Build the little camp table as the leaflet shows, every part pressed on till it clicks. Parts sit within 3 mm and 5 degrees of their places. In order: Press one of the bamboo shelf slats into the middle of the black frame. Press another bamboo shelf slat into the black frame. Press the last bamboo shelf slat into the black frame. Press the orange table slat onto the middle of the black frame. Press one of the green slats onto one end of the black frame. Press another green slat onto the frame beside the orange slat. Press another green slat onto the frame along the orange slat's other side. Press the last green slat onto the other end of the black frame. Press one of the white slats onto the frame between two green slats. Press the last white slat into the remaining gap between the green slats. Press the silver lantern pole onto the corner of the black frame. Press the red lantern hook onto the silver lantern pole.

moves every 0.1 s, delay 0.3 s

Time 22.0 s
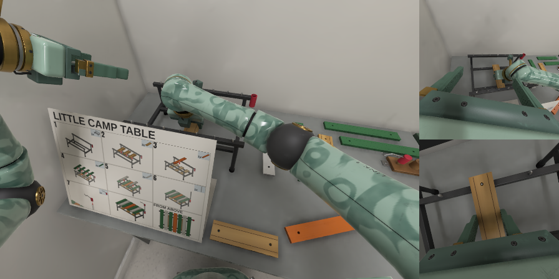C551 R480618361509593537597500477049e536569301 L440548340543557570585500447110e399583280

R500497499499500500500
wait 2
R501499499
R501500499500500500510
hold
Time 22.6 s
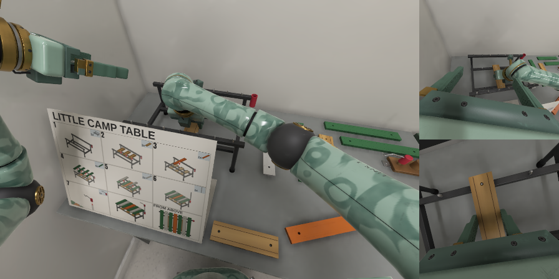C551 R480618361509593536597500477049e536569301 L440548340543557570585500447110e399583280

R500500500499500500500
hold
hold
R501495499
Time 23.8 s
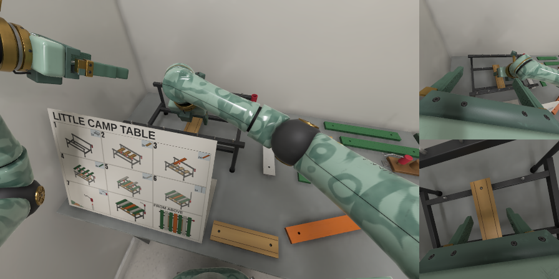C551 R485610361509593535597499477074e540568303 L440548340543557570585500447110e399583280

R552494495
R553497494
R554500492499501500500
R554502491
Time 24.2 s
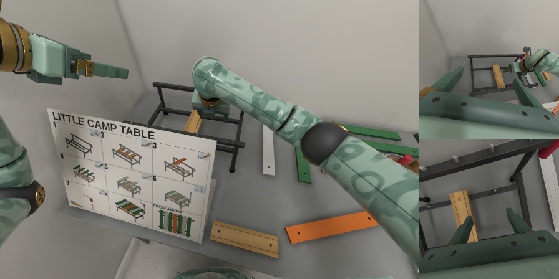C551 R502607359508594533597500477074e555570303 L440548340543557570585500447110e399583280

R553503491499502500500
R552505491500502500500
R553506490500502499500
R553507489500502499500
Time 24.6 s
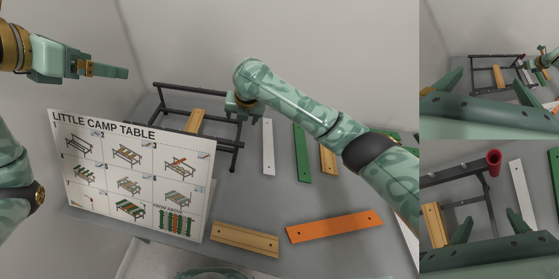C551 R526607356508594532597500476074e577573299 L440548340543557570585500447110e399583280

R552508490501502500500
R552509490501502500500
R551509489501502499500e533499470
R551509489501502499500e530497469
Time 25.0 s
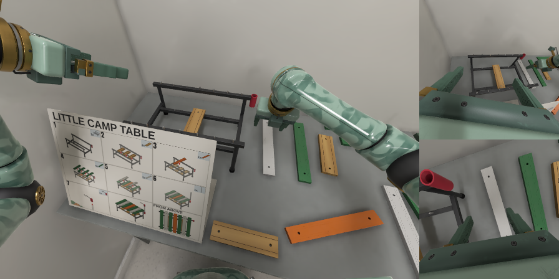C551 R549610351509594533596500473074e596573289 L440548340543557570585500447110e399583280

R551509489
R551509490500502500500
R551509490500502500500
R549508491501501500500
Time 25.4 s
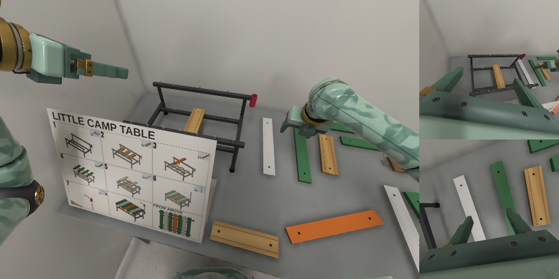C551 R572614347510594534596500471074e611572275 L440548340543557570585500447110e399583280

R545507492501501499500
R537506493
R529506495500501500500
R519506497
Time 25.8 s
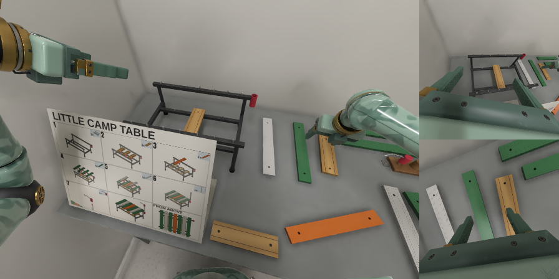C551 R594618342511593534595501469074e622566261 L440548340543557570585500447110e399583280

R509507498
R504506499
R501505499
hold
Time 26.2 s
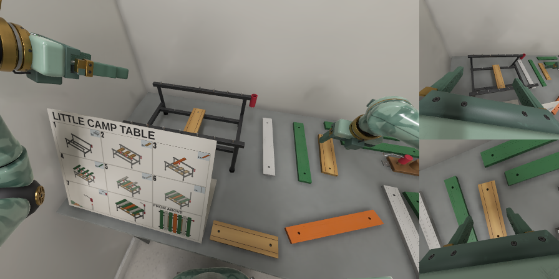C551 R605621341511593534595500468074e626562255 L440548340543557570585500447110e399583280

hold
hold
R500508500500499500500
R501516500
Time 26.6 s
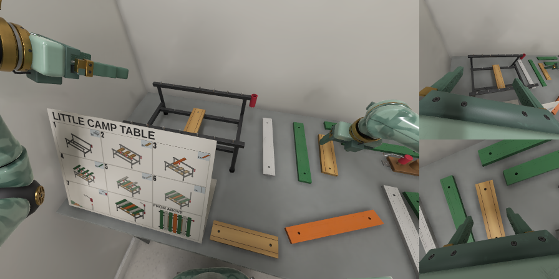C551 R606623340511593534595500468074e626562255 L440548340543557570585500447110e399583280

R502519500
R501518499
R500516499
R500512500
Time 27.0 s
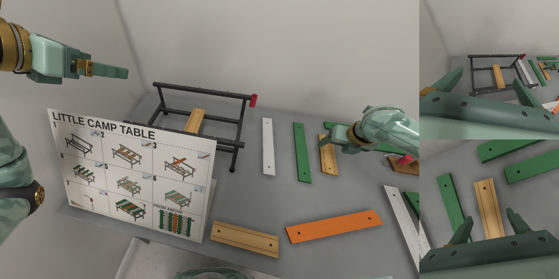C551 R606628340511593534595500468074e626564255 L440548340543557570585500447110e399583280

R500509500
R500506499
hold
R500500500
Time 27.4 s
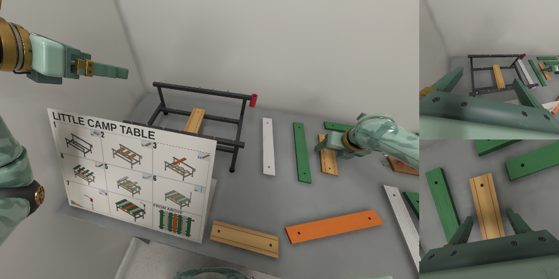C551 R606635340511593534595500468074e624567255 L440548340543557570585500447110e399583280

R500500500500499500460
R500500500500499500460
R500500500500500500460
R499500500500500500490
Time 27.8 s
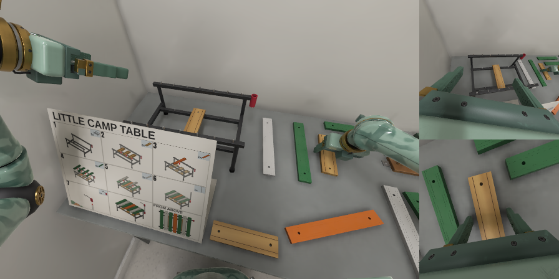C551 R606636340511593534595500469074e624568255 L440548340543557570585500447110e399583280

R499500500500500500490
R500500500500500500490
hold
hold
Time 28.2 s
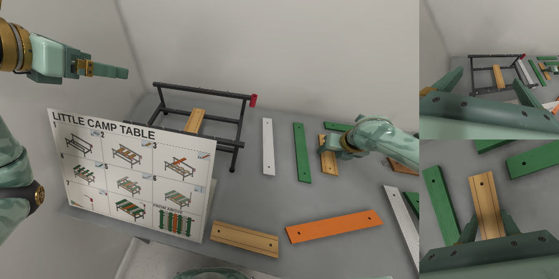C551 R606636340511593534595500469049e624568255 L440548340543557570585500447110e399583280

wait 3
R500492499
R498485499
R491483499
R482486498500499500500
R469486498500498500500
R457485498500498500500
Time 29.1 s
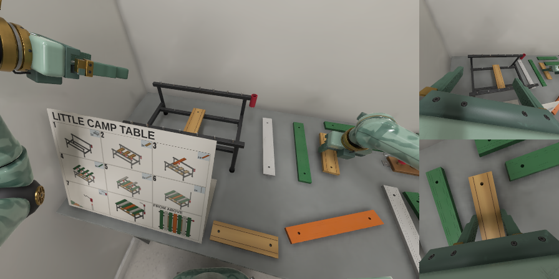C551 R606633340511593534595500469049e625566255 L440548340543557570585500447110e399583280

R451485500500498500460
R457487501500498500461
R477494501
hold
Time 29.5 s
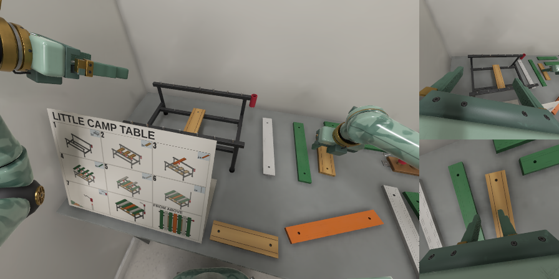C551 R593626340511593535596500471039e623568258 L440548340543557570585500447110e399583280

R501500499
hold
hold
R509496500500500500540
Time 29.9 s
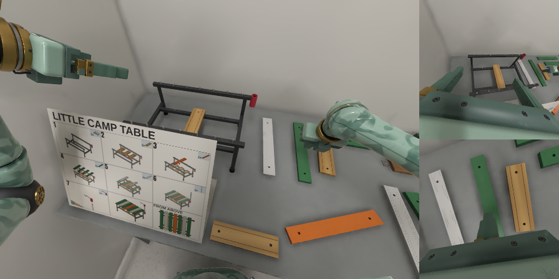C551 R581623340510593535596500473000e619571263 L440548340543557570585500447110e399583280

R519493500500500500540
R530491499500501500540
R537489499500501500534
R538493500500502500500
